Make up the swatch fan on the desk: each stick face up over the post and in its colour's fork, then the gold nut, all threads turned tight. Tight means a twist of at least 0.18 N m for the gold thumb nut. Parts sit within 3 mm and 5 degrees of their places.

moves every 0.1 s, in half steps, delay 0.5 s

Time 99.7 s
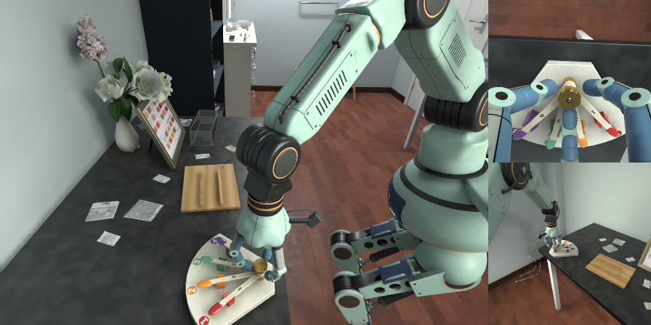C532 R511616341500600499463499407034t500475646i522513646m478513646e568504384

R500500500500396502500
R500500500500396502500
R502500500500396500500
R500500500500396500500
R500500500500396500500
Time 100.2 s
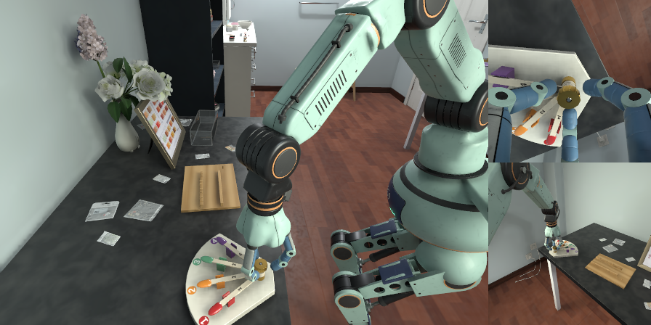C532 R511616341501600499556499417034t500475646i522513646m478513646e567504384

R500500500500404502500
R500500500500438502500
hold
hold
hold
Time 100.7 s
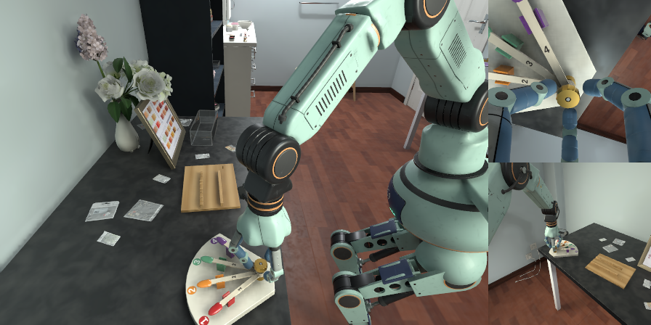C532 R511616341501600499600499501034t500475646i522513646m478513646e567504384

Rt500504500i497498500m504498500
hold
Rt500504500i497498500m504498500
Rt500504500i497498500m504498500
Rt500499500i497498500m504498500
Rt500499500i497498500m504497500
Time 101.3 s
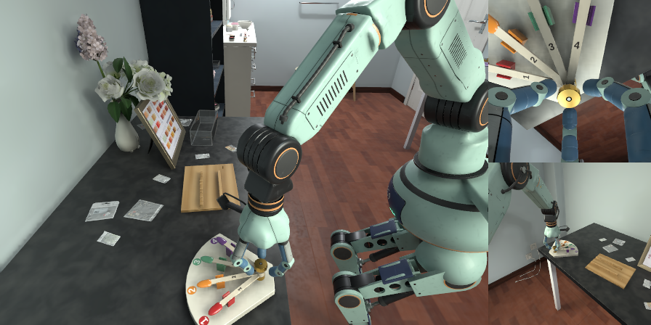C532 R511616341500600499589500546034t500475646i522513646m478513646e568504384

Ri496498500m500499500
Rt500504499i497498499m503498498
Rt500508498i493496497m508496496
Ri493496496
hold
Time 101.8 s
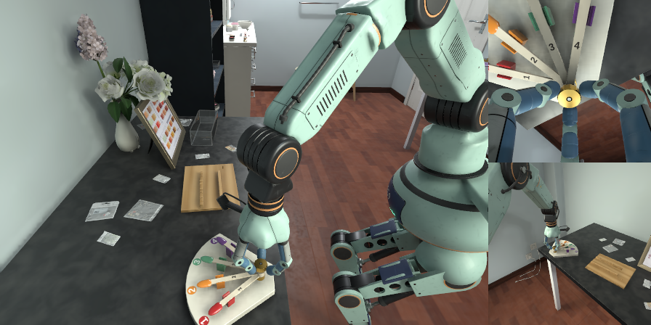C532 R511616341500600499589500545025t500478647i517510646m484510647e568504384

hold
R500498500500522500500
R500498500500564498500
R500500500500594498500
R500502500500604500500
R500502500500604500500t500507497i491496496m508494496
R500502500500604500500t500508496i490496495m509493495
R500502500500604500500i489496495
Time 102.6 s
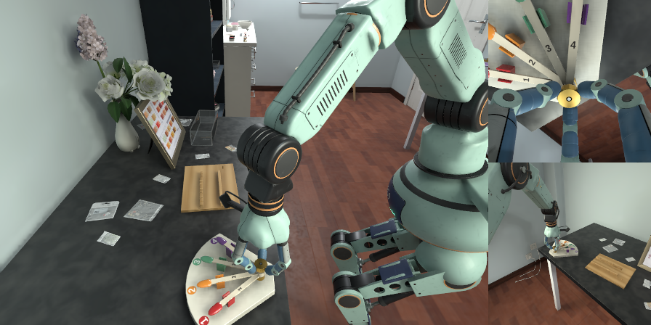C532 R511615341500600499594500533022t500480647i517509646m485510646e568504384

R502500500500604500500m510493495
R502500500500604498500
R500500500500604498500
R500500500500604500500
R502502500500604500500
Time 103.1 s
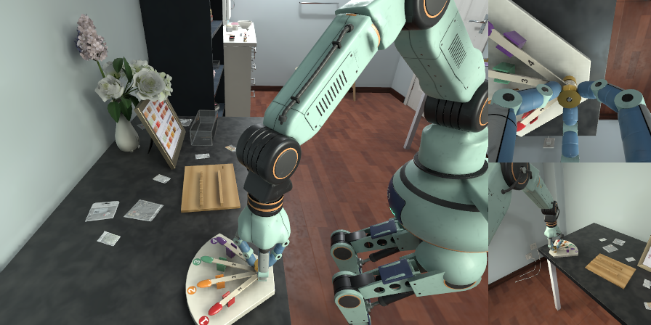C532 R511616341500600499580499441021t500481646i516509646m485510646e567504384

R502500500500604500500
R502500500500606500500
R502502500500606500500
R502500500498604498500
R502500500498604498500
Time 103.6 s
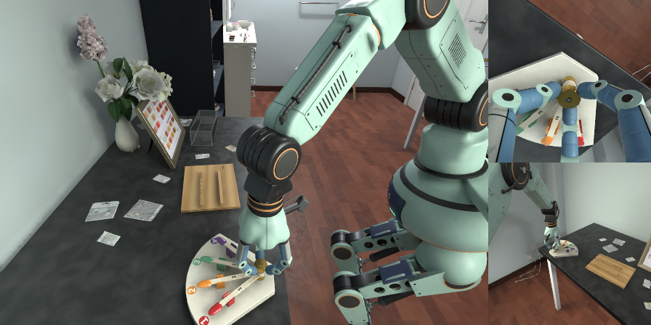C532 R511616341500600499496499400021t500480646i515510646m484509646e567504384

R502502500500604500500
R502502498500604500500
R502500498500604500500
R502500498500604500500
R502502498500604500500
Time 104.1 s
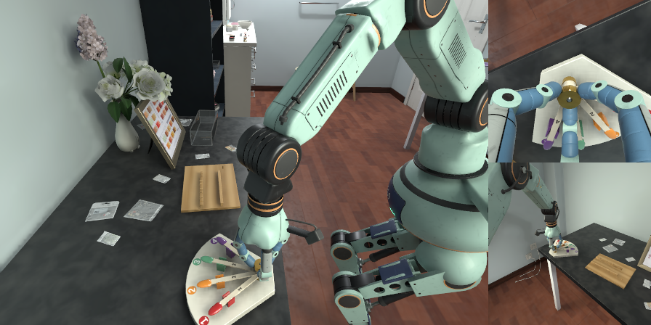C532 R511616341500600499414499448021t500481646i515510646m484510646e568504384

R502502498498606500500
R500500498498604500500
R500500498500604500500
R500502498500606500500
R500502498500604500500
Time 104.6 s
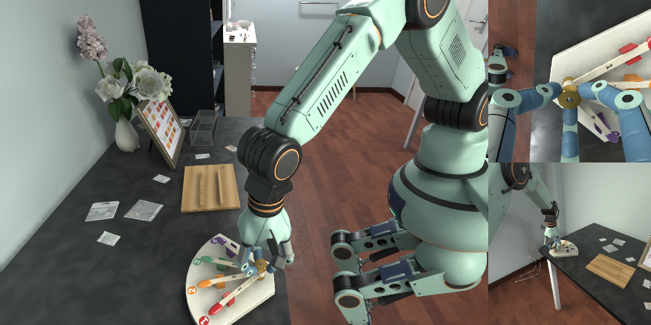C532 R511616341499600500409499542021t500481646i516510646m484510646e568504384

R500500500498604500500
R500502498498606500500
R500502498500606500500
R500500500500582500500i491496496m511493494
R500500500500540500500
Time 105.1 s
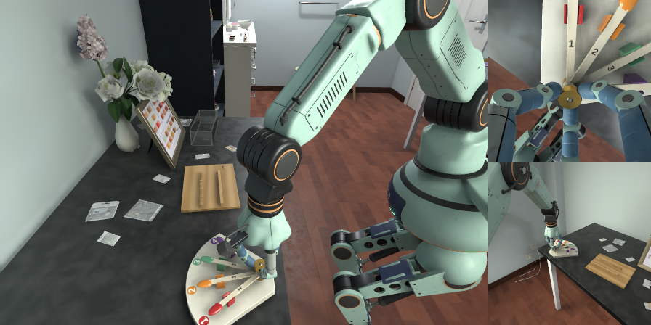C532 R511616341500600500485500599021t500481646i516510646m485510646e567504384

Rt500505498m509494495
Rt500504498i493497497m507495496
hold
Rt500502499i496499498m504497498
Rt500501500i499500500m501500500
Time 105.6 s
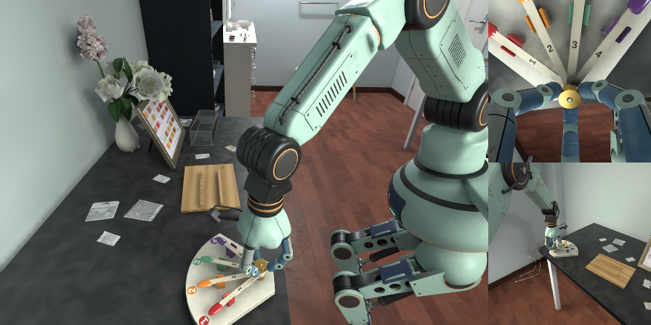C532 R511616341500600499564500577021t500481646i516510646m485510646e567504384

R500498500500476500500t500498500i502501500m498501500
R500498500500434500500t500496500i503502500m497502500
R500500500500406500500i503502500m497502500
R500500500500398500500t500498500
R500500500500396500500i502501500m497501500
R500500500500396500500t500499500m497501500
R500500500500396500500
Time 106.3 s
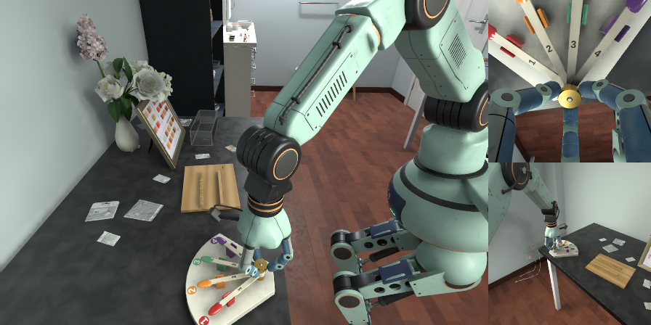C532 R511616341500600500560500580024t500480646i517511646m484511646e567504384

R500500500500398500500i501500500m498500500
R500500500500396500500
R500500500500396500500
R500500500500394500500
R500500500500394500500
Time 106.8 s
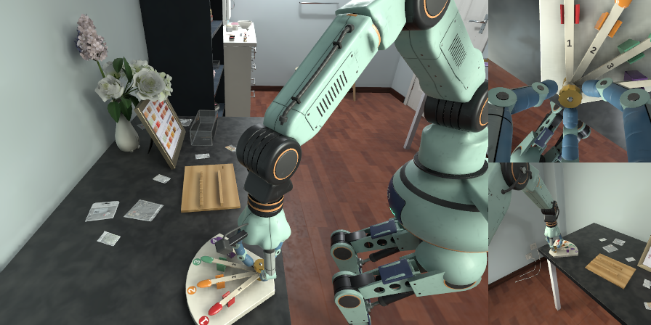C532 R511616341500600500470500596032t500476646i521513646m480513646e567504384

R500500500500398500500t500499500
R500500500500396500500
R500500500500394500500
R500500500500396500500
R500500500500396500500
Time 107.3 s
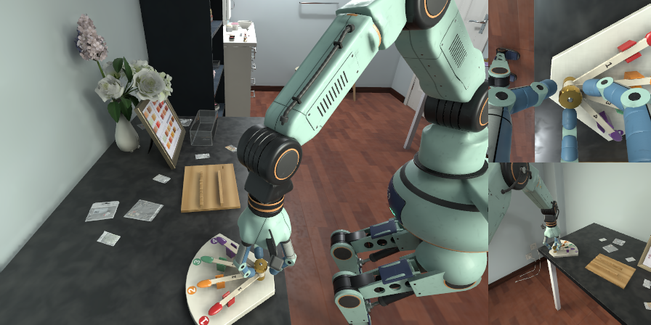C532 R511616341500600500404500528034t500475646i522513646m478513646e568504384

R500500500500396500500
R500500500500396500500
R500500500500396500500
R500500500500396500500
R500500500500396500500
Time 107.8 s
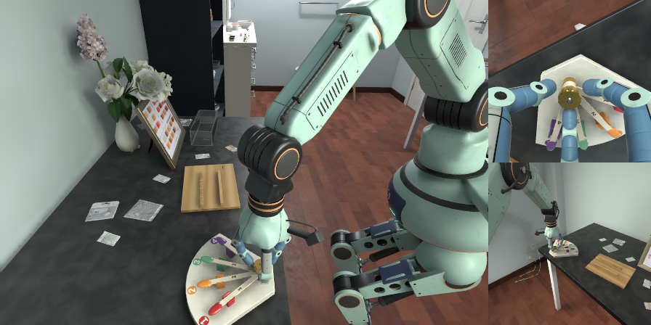C532 R511616341500600499423499436035t500475646i522513646m478513646e568504384

R500500500500396500500
R500500500500394500500
R500500500500394500500
R500500500500396502500
R500502500500396502500
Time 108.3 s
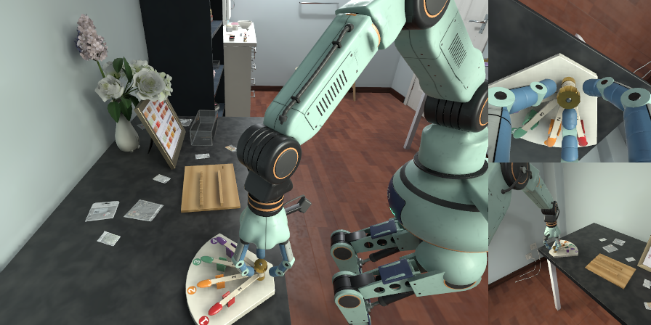C532 R511616341500600499510499401035t500475646i522513646m478513646e567504384

R500500500500394500500
R500500500500398500500
R500500500500398500500
R500500500500418500500
R500500500500460500500
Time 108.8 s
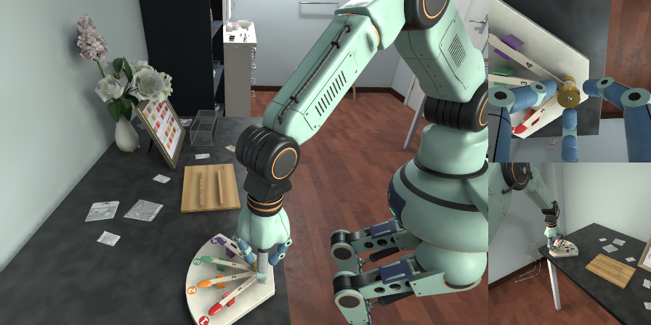C532 R511616341501600499588499453035t500475646i522513646m478513646e567504384

hold
hold
R500500500500500500500t500503500i497498500m504498500
hold
Rt500503500i497498500m504498500
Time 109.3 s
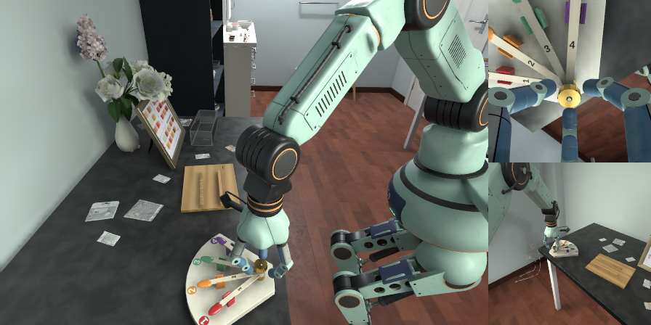C532 R511616341501600500591499542035t500475646i522513646m478513646e567504384

Rt500503500i496498500m504498500
Rt500503500i496498500m504498500
Rt500503500i496498500m504498500
Rt500499500i500499500m500499500
Rt500502499i496497498m504497498
Rt500506497i492495495m508495495
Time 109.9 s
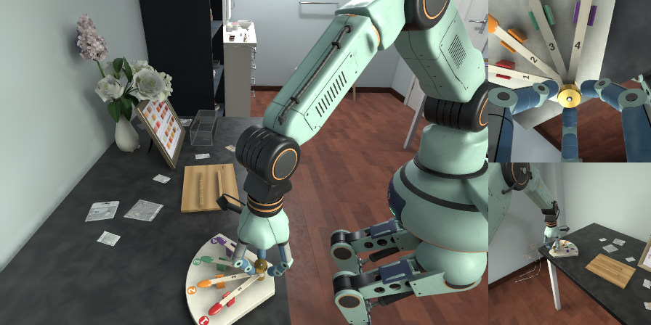C532 R511616341501600500589499546028t500477646i519511646m481511646e567504384

Rt500509496i489494494m511494494
Rt500508497
hold
R500498500500506502500i490494495
R500498500500544502500
R500498500500584500500
R500500500500602498500
R500502500500604500500
R500502500502604500500
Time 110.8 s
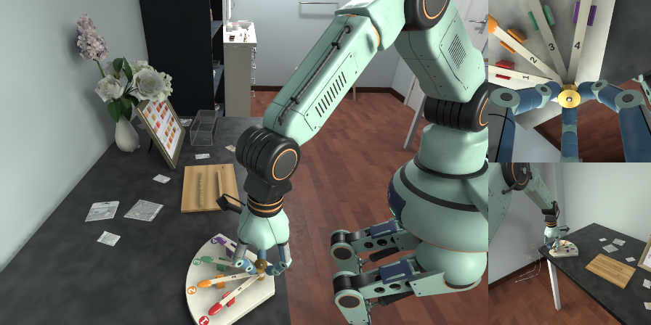C532 R511616341501600500589499546022t500480646i516510646m484509646e567504384

R500500500502604498500
R500502502500604498500
R502502502500604500500
R502500502502604500500
R502500500502604500500
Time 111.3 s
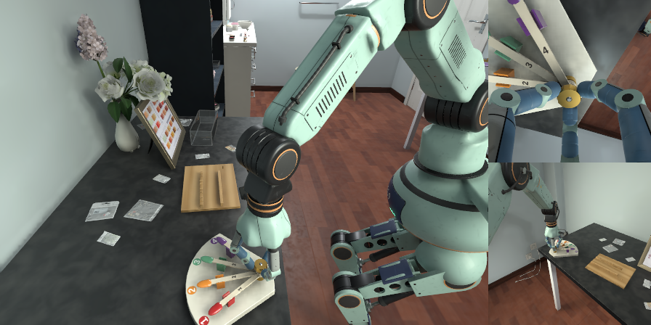C532 R511616340500600499597500477022t500480646i517509646m485509646e567504384

R502502500500604500500
R502502500500606500500
R502500500500604498500
R502500500500604498500
R502502500502604500500
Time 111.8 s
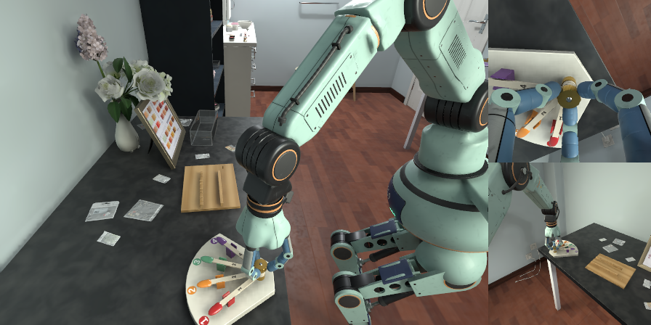C532 R511616341501600500535500406022t500480646i516509646m485510646e567504384

R502502500502606500500i490496496m509493495
R502500500500606500500
R502500500500606500500
R502502498500602500500
R502502498500604500500
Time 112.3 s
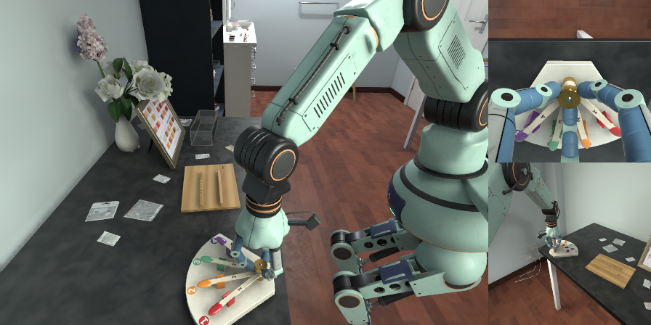C532 R511616341501600500442501419022t500480646i516509646m485510646e567505384

R502502498500604500500
R502502498500604500500
R502500498500604500500
R502502498500606500500
R502502498500606500500
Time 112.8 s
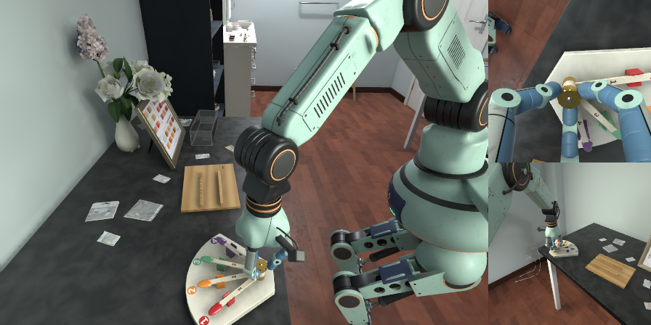C532 R511616341501600500400501504022t500481646i516510646m484510646e567505384

R500502498500604500500
R500502498500602498500
R500502498500604498500
R500502498502604500500
R502502498502598500500
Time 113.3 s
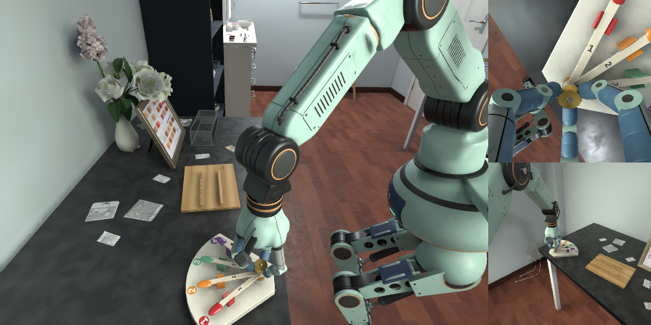C532 R511616341501600499448501586022t500481645i516510646m484510646e567504384

R500502498500562500500
hold
hold
hold
R500500500500500500500t500503499i495497498m505496498
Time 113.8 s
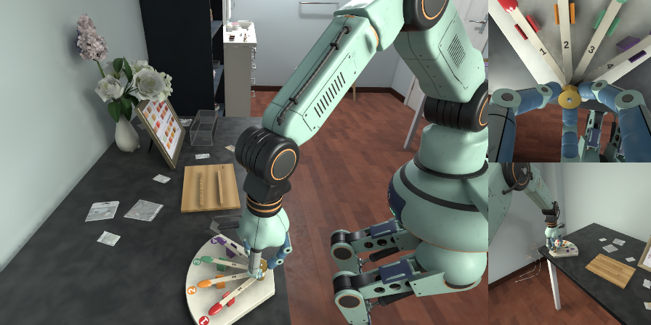C532 R511616341501600499542500591022t500481645i516510646m484510646e567504384

R500498500500494500500t500499500i499500500m501500500
R500498500500456500500t500498500i502501500m498501500
R500500498500416500500t500496500i503502500m497502500
R500500500500398500500
R500500500500396502500t500499500
R500500500498396502500i502501500m498501500
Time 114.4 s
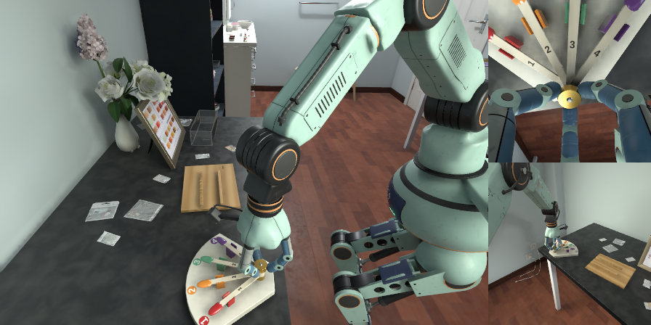C532 R511616341501600499565500576022t500480646i516510646m485509646e567504384

R500500500498396500500t500499500m497501500
R500500500500396500500i502501500
R500500500500396500500
R500500500500394500500i501500500
R500500502500396500500
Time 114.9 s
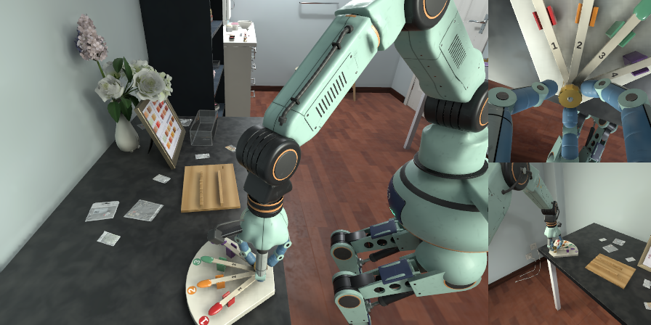C532 R511616341500600500500500600030t500476646i519512646m482511646e567504384

R500500500500396500500
R500500500498396500500
R500500500498394500500
R500500500500396502500
R500500500500396502500
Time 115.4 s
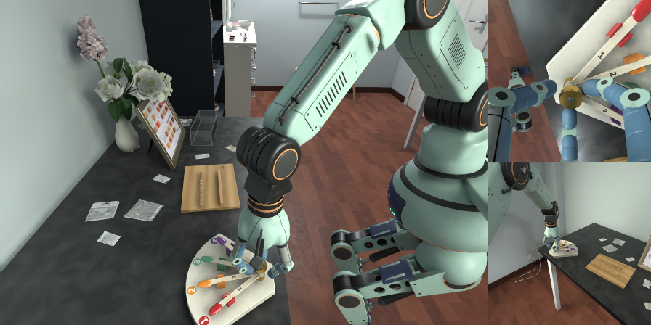C532 R511616341500600499417501556034t500475646i522513646m479512646e567504384

R500500500500396500500
R500500500500396500500
R500500500500396500500
R500500500500396500500
R500500500500396500500
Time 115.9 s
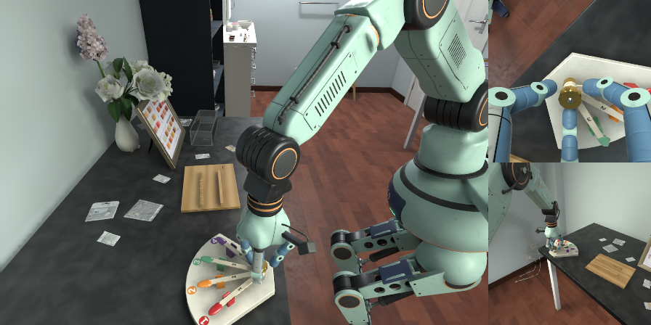C532 R511616341500600499408500462034t500475646i522513646m479512646e567504384

R500500500500396500500
R500500500500396502500
R500500500498396502500
R500500500500396500500
R500500500500394500500
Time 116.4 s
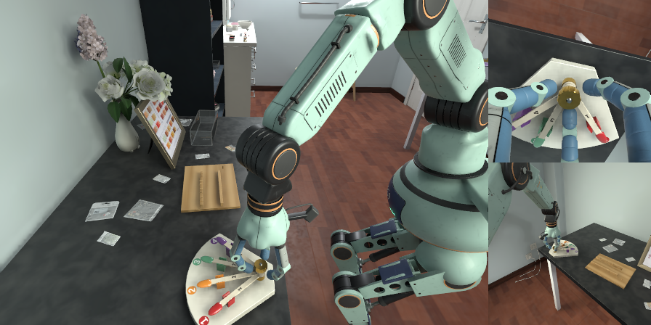C532 R511616341501600499480499402034t500475646i522513646m479512646e567504384

R500500498500396500500
R500500500500396500500
R500500500500398502500
R500500500498396502500
R500500500498402500500
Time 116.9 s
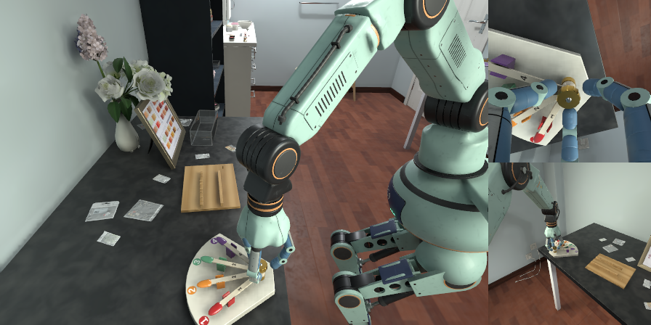C532 R511616341501600499571499430034t500475646i522513646m479512646e567504384

R500500502500438500500
hold
R500500500
R500500500500500500500
hold
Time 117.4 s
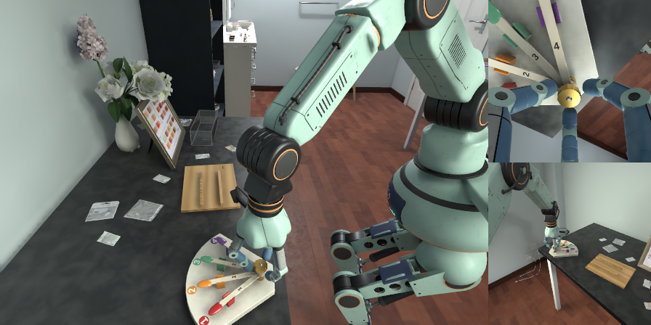C532 R511616340500600499598500519034t500475646i522513646m479512646e567504384

Rt500503500i496498500m503498500
hold
Rt500503501i496497500m503498501
Rt500503501i496497500m503498501
Rt500504500i496497500m504498500
Rt500499500i499500500m505497500
Rt500502499i499499499m501499499
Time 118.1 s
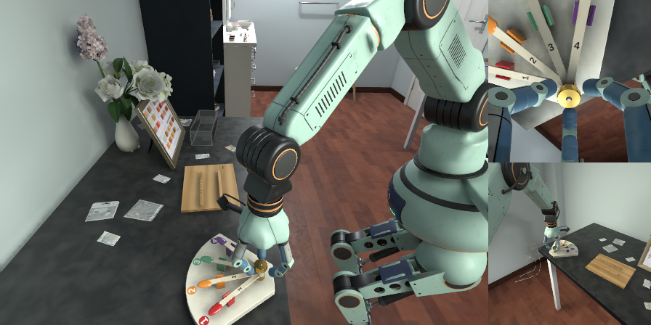C532 R511616341501600499589500545033t500476646i521512647m479512646e567504384

Rt500508497i491494496m509495496
Rt500514494i484491491m515492491
Rt500514494i483490491m516491491
hold
Ri485490492m514491492
R500498498500506500500
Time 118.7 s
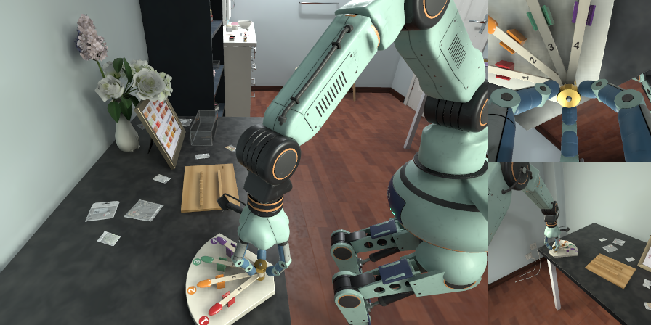C532 R511616341501600499589500545023t500479647i517510647m484509647e567504384

R500498498500542500500
R500500498500582500500
R500500500500600500500t500513494i483491490m515490491
R500502500500604500500t500515493i480490489m516489490
R500502500500604498500t500517492i478489487m518488488
R500500500500602498500i478489487m519487488
R500500500500604498500
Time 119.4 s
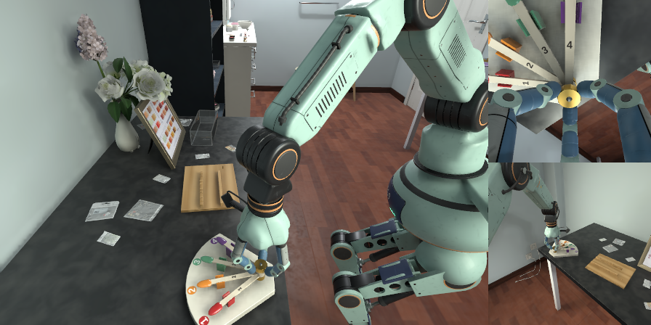C532 R511616341500600499597500525021t500480646i517508646m485509646e567504384

R500500500502602500500
R502500500502602500500
R502500500500602500500
R502502500500602498500
R502500500500602498500
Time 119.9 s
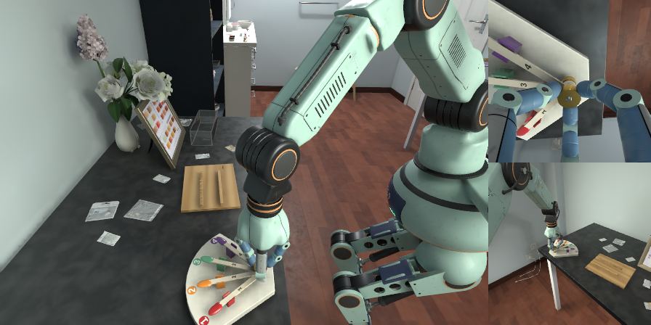C532 R511616340501600499575499434020t500481646i516508646m485509646e567504384

R502500500500602500500
R502502500500604500500
R502500500500604500500
R502500500500602500500
R504502499500604500500
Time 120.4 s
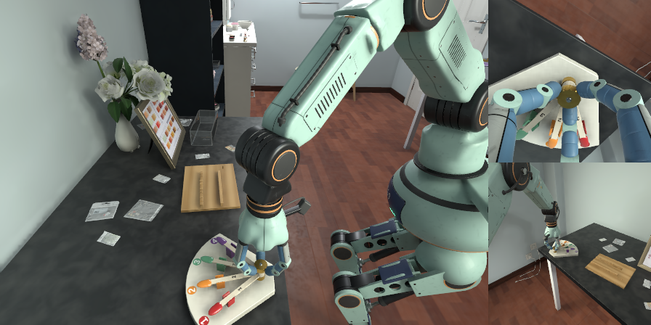C532 R511616340501600500489500401020t500481646i516508646m485509646e567504384

R504502499500602498500
R502500498500604498500i478489487m519486487
R502500498500600500500
R502502498500578500500
R502502498500558500500
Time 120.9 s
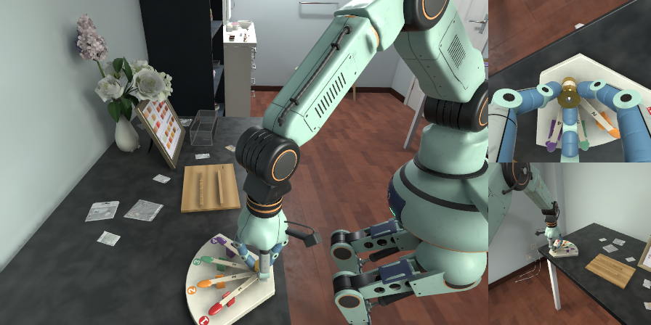C532 R511616341500600499412500453020t500481646i516508646m485509646e567504384

R502500498500548500500i478490487m518484487
R502500498500544500500
R502500498500544500500
R502500498500544500500i477492487m517483487
R502500498500544500500
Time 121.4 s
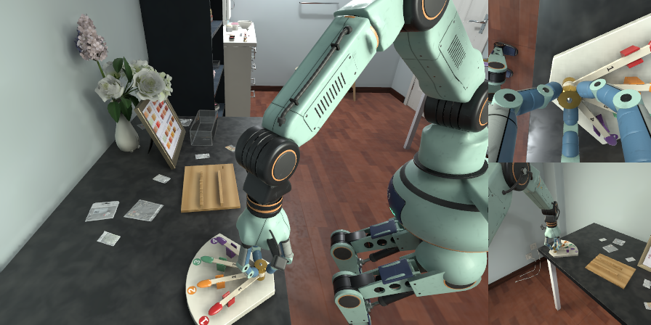C532 R511616341501600500406501535020t500482646i516508646m485510646e567504384

R502500498500544500500
R502500498500544500500
R500500498500544500500i476493487m517482488
R500500498500544500500
R500500498500544500500
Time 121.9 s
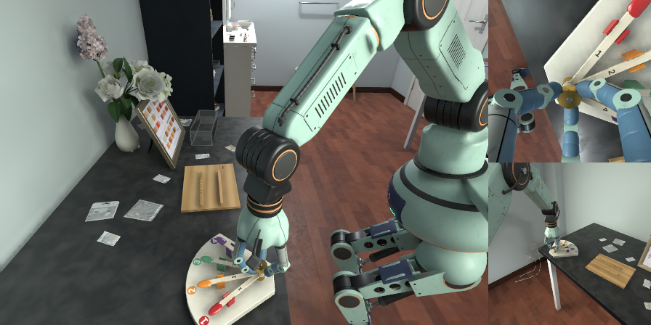C532 R511616341500600500429500570020t500482646i516508646m486511646e567504384

R500500498500546500500t501516492i475494487m516480488
R502500498500546500500
R502500498500546500500
R500500498500544500500
R500500498500544500500t501516492i474496487m515479487
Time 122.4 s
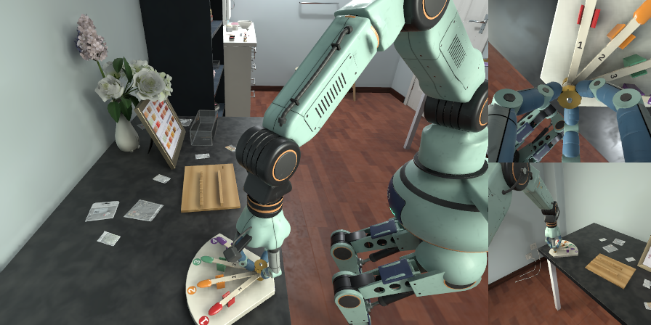C532 R511616341500600500463500593020t500482646i517507646m486511646e567504384

R500500498500546500500
R500500498500546500500t501516492i473497487m515478487
R500500500500546500500
R502500500500546500500t501516492i472500486m514477486
R502500498500542500500
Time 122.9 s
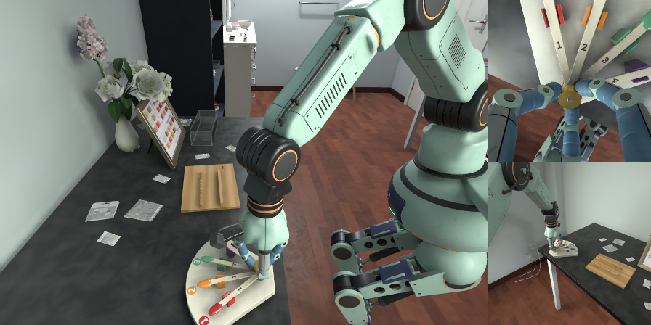C532 R511616341500600500503500600020t500482646i517506646m486511646e567504384

R502500498500528500500t501516492i473504488m513474486
hold
hold
Rt501513494i483497492m513481490
R498498500t500505499i498495499m506497498
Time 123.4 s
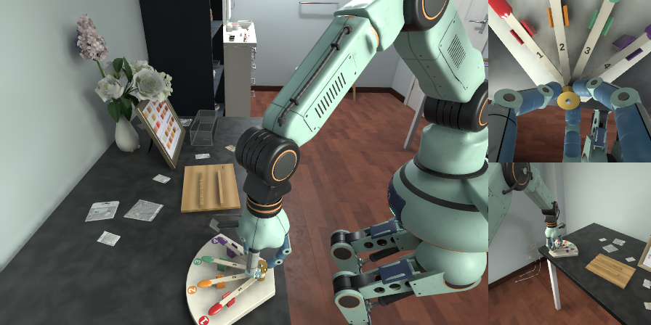C532 R511616341500600500543500590020t500481646i516504645m486513646e567504384

R496494499t500499500i510497503m500504500
R498488500t500497500i511498503m498505500
R498474500500494500500t500495499i511499502m497506500
R498458500500486502500t500483499i524502501m485511500
R500440500499480506500t500474500i531509501m476514500
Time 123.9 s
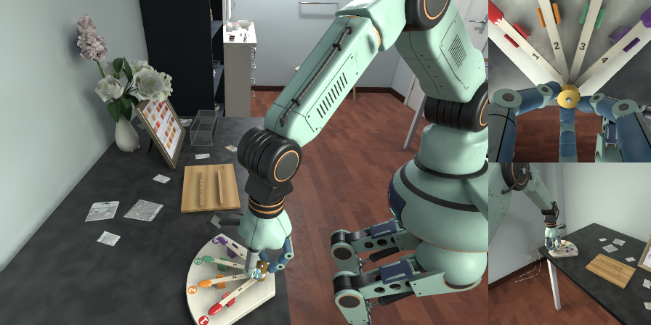C532 R512616340500600500550500586020t500480646i501517642m484507646e567504384

R504428503498474510500t500468501i535514501m469516500
R506432503495472515500t500463500i534518500m466517500
R506440503494472521500t500467500i531518500m468517500
R506446503494472521500t500478499i521512499
R506446503494472521500i512506499m489506499
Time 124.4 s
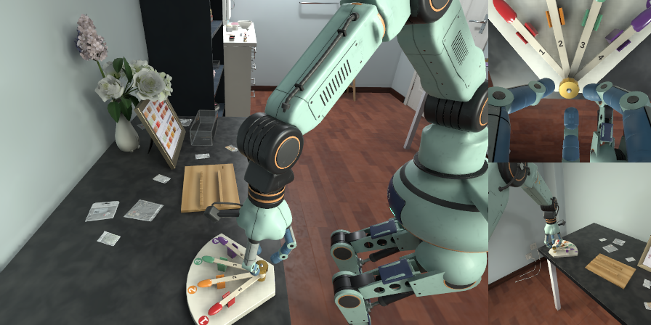C532 R511609340499600499545501589043t500468646i522517646m476517647e569502385

R506446503494474521500t500496499i504502499
R506446503492474523500
R506448503492474521500t500499500
R506454503495476517500
R504466503496484513500
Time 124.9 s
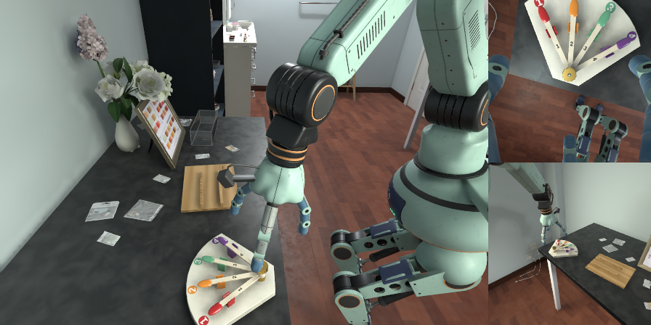C532 R512592341483598492519511598142t500420647i569540647m431540647e580489392

R502478500496490510500
R500490500
R500498500
hold
hold
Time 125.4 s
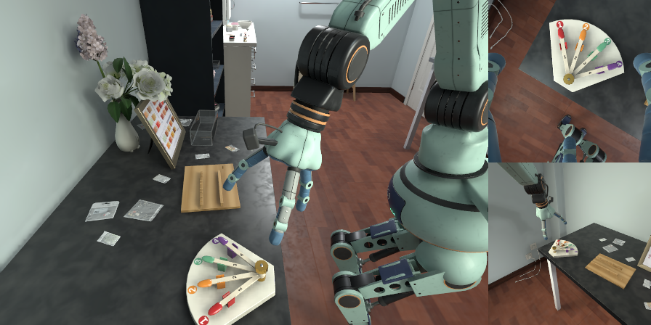C532 R513579342468593481493518598142t500418647i571541647m429541647e591479401

hold
hold
hold
hold
hold
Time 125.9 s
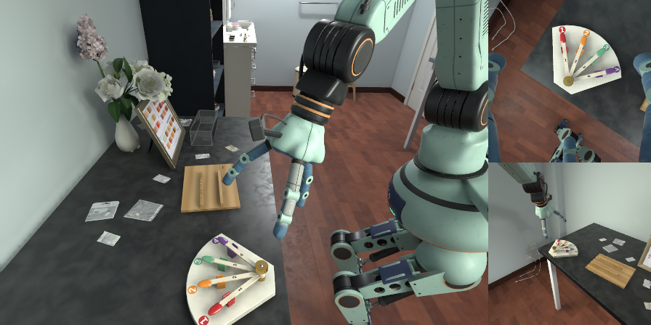C532 R513576342466591479490519598142t500418647i571541647m429541647e594477403

hold
hold
hold
hold
hold
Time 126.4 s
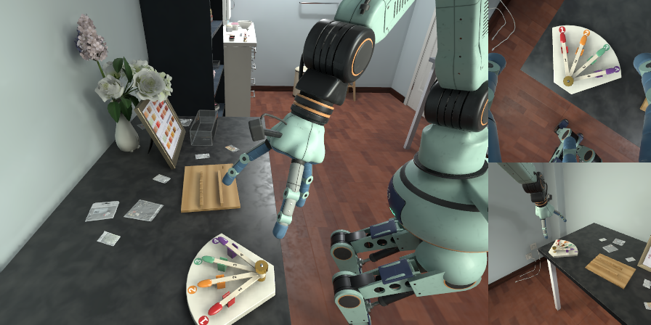C532 R513576342466591479490519598142t500418647i571541647m429541647e594477403

done
